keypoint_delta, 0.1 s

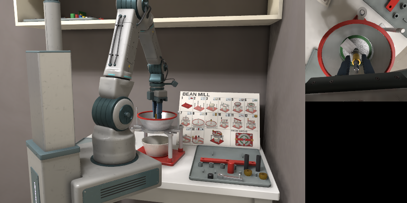R 20 297 1316, 0 100 -1, 44 -1 -90, 30. Base. Camera 495, 0 17 98, 100 0 0

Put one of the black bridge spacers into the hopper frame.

R500482500 B500500500
